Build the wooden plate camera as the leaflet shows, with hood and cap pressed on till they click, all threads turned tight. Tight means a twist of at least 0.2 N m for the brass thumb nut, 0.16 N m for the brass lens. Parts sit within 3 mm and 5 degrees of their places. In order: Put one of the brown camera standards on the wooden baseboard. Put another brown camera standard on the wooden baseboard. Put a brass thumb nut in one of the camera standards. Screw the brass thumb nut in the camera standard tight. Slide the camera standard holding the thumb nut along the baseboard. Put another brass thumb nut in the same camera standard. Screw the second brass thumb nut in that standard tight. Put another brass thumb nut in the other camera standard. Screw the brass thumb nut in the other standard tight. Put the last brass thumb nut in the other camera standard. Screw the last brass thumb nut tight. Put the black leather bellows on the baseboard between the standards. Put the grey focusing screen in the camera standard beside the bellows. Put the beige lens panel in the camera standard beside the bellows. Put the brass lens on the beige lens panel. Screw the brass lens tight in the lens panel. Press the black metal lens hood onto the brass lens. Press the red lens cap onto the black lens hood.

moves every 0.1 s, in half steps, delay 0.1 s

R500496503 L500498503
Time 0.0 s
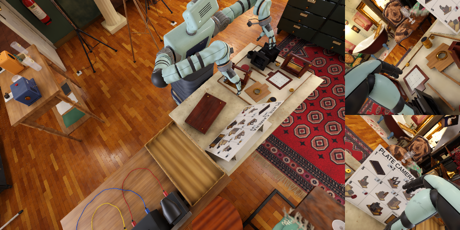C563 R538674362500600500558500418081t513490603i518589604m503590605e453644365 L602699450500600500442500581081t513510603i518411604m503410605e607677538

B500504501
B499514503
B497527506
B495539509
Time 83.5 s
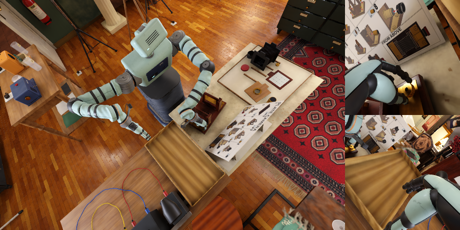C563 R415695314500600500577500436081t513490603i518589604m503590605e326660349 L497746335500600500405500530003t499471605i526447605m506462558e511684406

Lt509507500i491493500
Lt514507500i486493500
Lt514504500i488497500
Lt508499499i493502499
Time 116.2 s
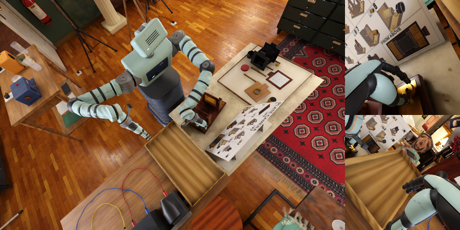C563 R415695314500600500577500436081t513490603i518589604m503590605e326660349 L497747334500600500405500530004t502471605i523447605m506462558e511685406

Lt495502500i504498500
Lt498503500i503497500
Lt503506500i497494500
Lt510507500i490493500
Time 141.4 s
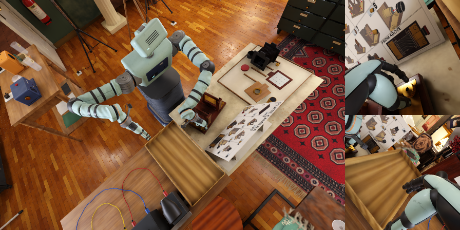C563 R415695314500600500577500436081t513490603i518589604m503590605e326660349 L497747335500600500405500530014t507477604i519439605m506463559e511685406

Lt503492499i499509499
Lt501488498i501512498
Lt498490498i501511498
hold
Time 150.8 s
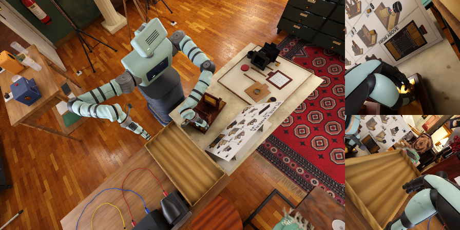C563 R415695314500600500577500436081t513490603i518589604m503590605e326660349 L497748335500600500407500536016t515475604i519445606m505447605e511686406

L499496502499528502500
L499496502499526502500
L499496502500522500500t499474489i499515495m500511495
L499496502500512500500
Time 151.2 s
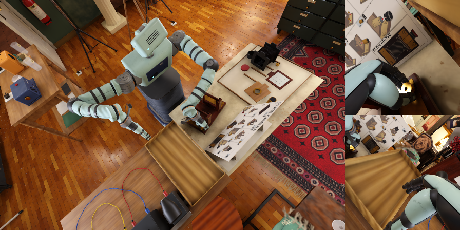C563 R415695314500600500577500436081t513490603i518589604m503590605e326660349 L497748335500600500415500552016t515475604i519445605m505447605e516687410

hold
hold
L499496502500500500500
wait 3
Lt498484494i498509497m500506497
Lt500497500i500502500m500501500
Lt500501500i500499500m500499500
Lt500501500i500499500m500499500
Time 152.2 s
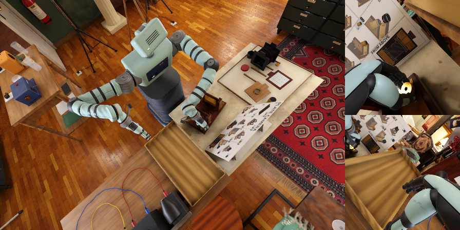C563 R415695314500600500577500436081t513490603i518589604m503590605e326660349 L497748335500600500418500557018t515476605i521444606m505446605e517687410

Lt500501500i500498500m500498500
Lt500502500i500498500m500498500
Lt499506500i500495500m500495500
Lt498505500i500497500m500494500
Lt498503500
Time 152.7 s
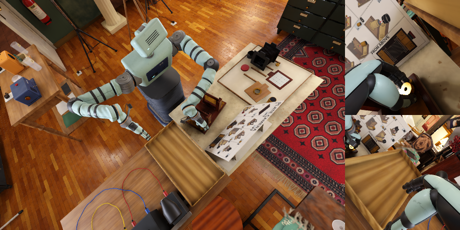C563 R415695314500600500577500436081t513490603i518589604m503590605e326660349 L497748335500600500418500557023t515478605i521442606m505443605e517687410

Lm500499500
Lt499500500i499500500
hold
hold
L500496503500488500500
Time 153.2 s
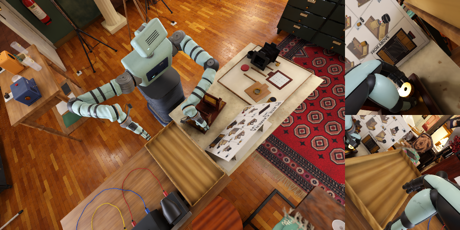C563 R415695314500600500577500436081t513490603i518589604m503590605e326660349 L497748335500600500418500557031t513482605i520439606m505439605e517687410

L499496502499476502500
L499496502500472500500
L500496503500470500500
L500496503500468500500
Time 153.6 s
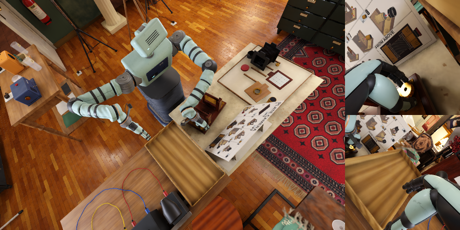C563 R415695314500600500577500436081t513490603i518589604m503590605e326660349 L497748335500600500410500544030t513482605i520439606m505439605e514686408

L500496503500470500500
L498496503500470500500
L499496504500470500500
L500498503498472499500
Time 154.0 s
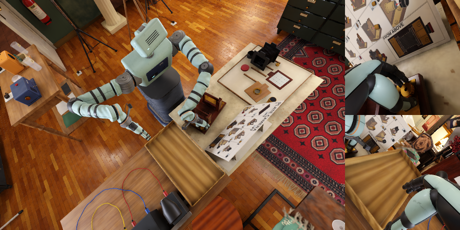C563 R415695314500600500577500436081t513490603i518589604m503590605e326660349 L497748335499600500402499522030t513482605i520439606m505439605e509686405

L500496503498476499500
L500496503501486498500
hold
L500496503500500500500
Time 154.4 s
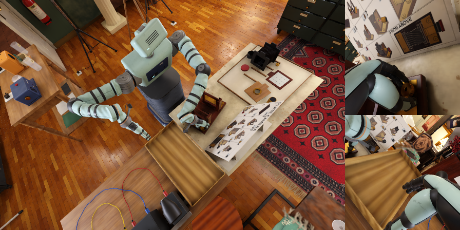C563 R415695314500600500577500436081t513490603i518589604m503590605e326660349 L497748335500600500400500505030t513482605i520439606m505439605e504685402

hold
Lt500497500i500504500m500503500
Lt500495500i500506500m500505500
Lt500495500i500506500
Lt500495500i500506500m500505500
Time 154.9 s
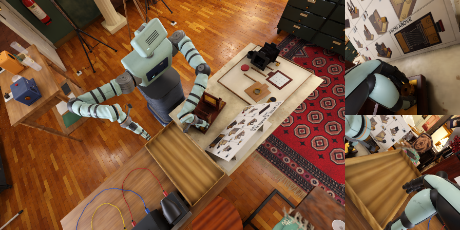C563 R415695314500600500577500436081t513490603i518589604m503590605e326660349 L497748334500600500400500505024t513479605i520443606m505443605e504685402

Lt500496500i500502500m500505500
Lt500499500i500503499m500501500
Lt501484495i499510497m500506497
Lt503471488i498517494m499513494
Lt502474490i498515495m499511495
Lt502474489i497515494m500511495
Lt502472488i497517494m500512495
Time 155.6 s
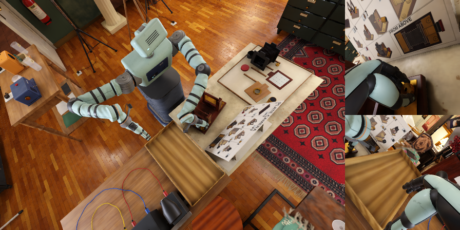C563 R415695314500600500577500436081t513490603i518589604m503590605e326660349 L497748335500600500400500505016t514475604i521446606m505446605e504686402

Lt502471486i497518493m500513494
hold
Lt502473488i496516494m500512495
hold
Lt502475489m499511495
Lt501475490i498515495
L499496504t501476490m500510495
hold
L499496504500506500500m500510496
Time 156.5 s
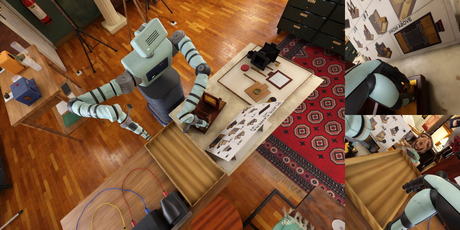C563 R415695314500600500577500436081t513490603i518589604m503590605e326660349 L497748334500600500400500505017t514475604i520446606m505446605e504685402

L499496504500514500500
L500496503500522500500
L500496503499526502500
L499496504499526502500
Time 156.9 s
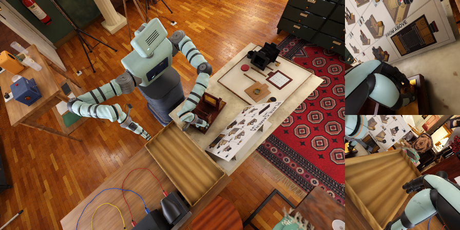C563 R415695314500600500577500436081t513490603i518589604m503590605e326660349 L497748334500600500401500514017t515475604i519445606m504447605e506686403

L500496503500528500500
L499496502500528500500
L499496502500528500500t498476490i499517494m501508496
L499496502500528500500
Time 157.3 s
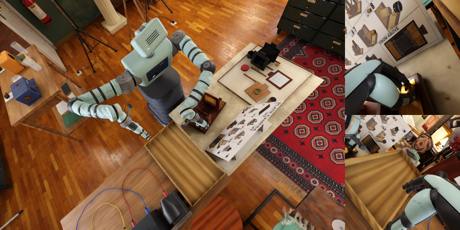C563 R415695314500600500577500436081t513490603i518589604m503590605e326660349 L497748335500600500407500536016t516475604i519445606m504448604e512686406

L499496502499526502500t497479492i498514495m501507497
L499496502499524502500t497478491i497514495m500508496
L500496503500522500500t497477491m500509496
L499496504500514500500t497476490i497515494
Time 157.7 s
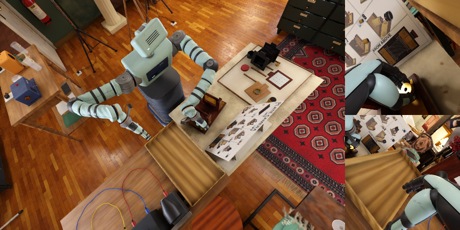C563 R415695314500600500577500436081t513490603i518589604m503590605e326660349 L497748335500600500415500553016t516475604i521446606m505447604e516687409

Lm500509496
Lt496475490i497516494
Lt497474489i498517494m500510496
Lt497480493i498513496m500508497
Lt499493498i499504499m500503499
L499496502t500501500i499500500m500499500
Lt500501500i500499500
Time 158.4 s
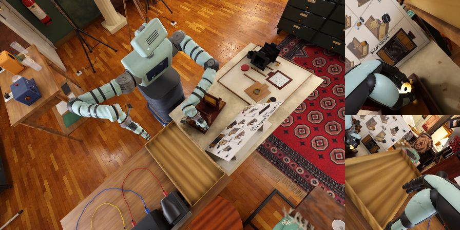C563 R415695314500600500577500436081t513490603i518589604m503590605e326660349 L497748335500600500418500557017t516475604i520445606m504447604e517687410

Lt499502500i500498500m500498500
Lt499502500i500498500m500498500
Lt499505500i500495500m501495500
Lt498505500i500497499m501494500
Lm501495500
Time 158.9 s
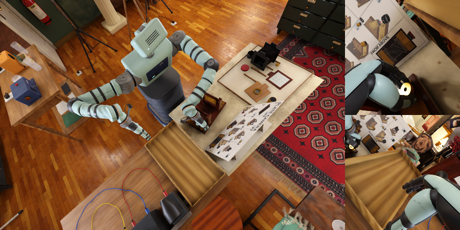C563 R415695314500600500577500436081t513490603i518589604m503590605e326660349 L497748335500600500418500557026t515480604i520440606m504442605e517687410

Lt498502500m501499500
hold
hold
L500496503500484500500
L500496503500468500500
